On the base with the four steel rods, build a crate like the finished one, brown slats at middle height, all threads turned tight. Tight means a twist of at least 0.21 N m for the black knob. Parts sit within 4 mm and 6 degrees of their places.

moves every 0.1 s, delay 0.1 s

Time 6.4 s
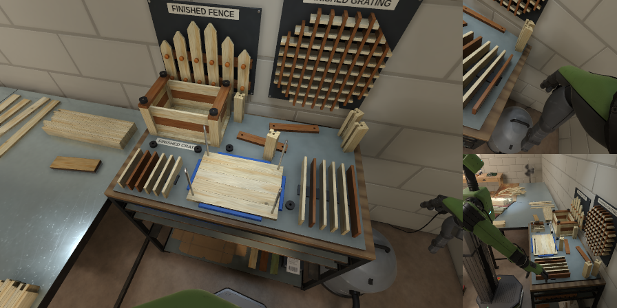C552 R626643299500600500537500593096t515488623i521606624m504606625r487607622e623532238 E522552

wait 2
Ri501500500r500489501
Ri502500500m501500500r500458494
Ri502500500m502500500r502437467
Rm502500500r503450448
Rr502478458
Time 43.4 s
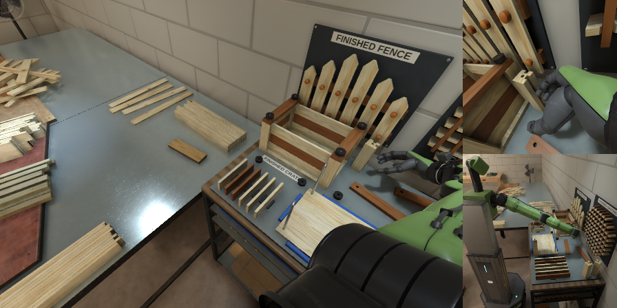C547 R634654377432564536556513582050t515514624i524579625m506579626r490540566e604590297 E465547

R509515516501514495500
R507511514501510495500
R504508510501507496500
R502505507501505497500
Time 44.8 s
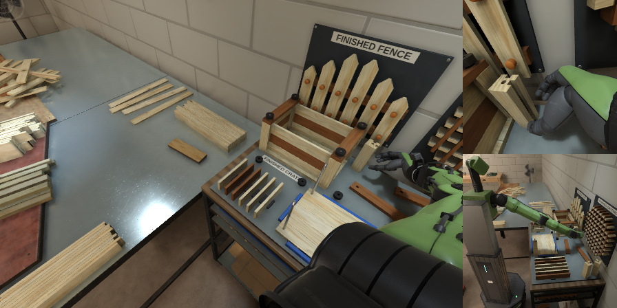C547 R637661385447568550572505569050t515514624i524579625m506579626r490540566e602593297 E465547

R495503504499501498500
R494503506500501498500
R494503507501501499500
R493504507501502499500
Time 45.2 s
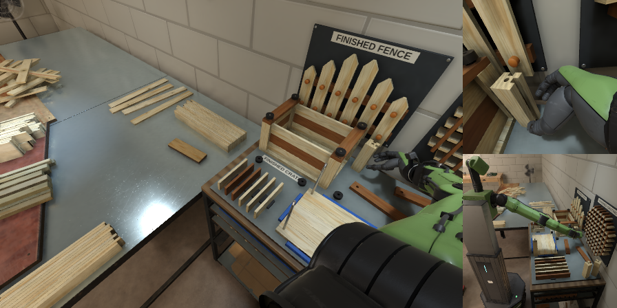C547 R635662387449570551573504568050t515514624i524579625m506579626r490540566e602593297 E465547

R493504507
R493503507501502498500
R493502507
R493503507501502499500
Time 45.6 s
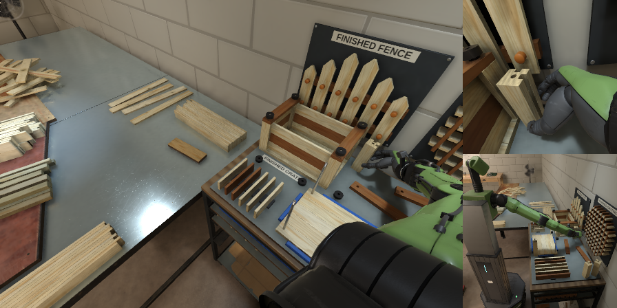C547 R632664391452570553575502566050t515514624i524579625m506579626r490540566e601594297 E465547

R494504506501502499500
R496502505
hold
hold
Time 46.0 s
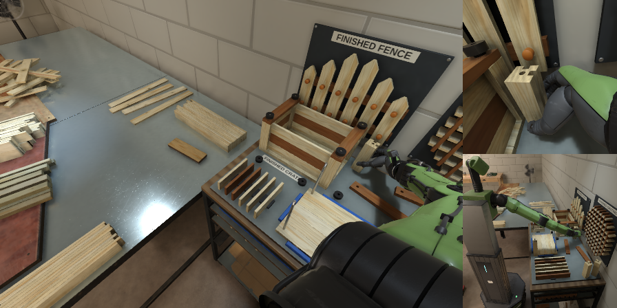C547 R630665393454570555576500565050t515514624i524579625m506579626r490540566e601595298 E465547

Rt500504500i499496500m500495500
Rt500505500i499495500
Rt500505500i500495500m500495500
Rt500505500i500495500m500494500
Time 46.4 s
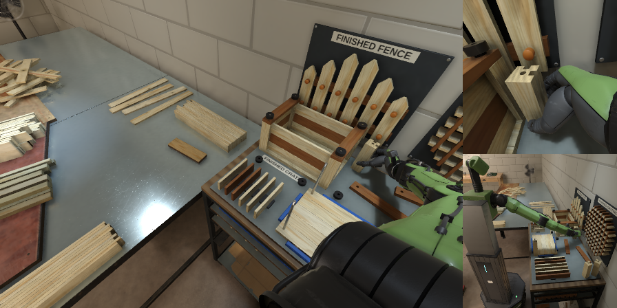C547 R630665393454570555576500565042t515518624i523575626m506574626r490540566e601595298 E465547

Rt500504500i500495500m500495500
Rt500504500i500495500m500494500
Rt500499500i500494500m500499500
Rt500504499i500498499m500498499
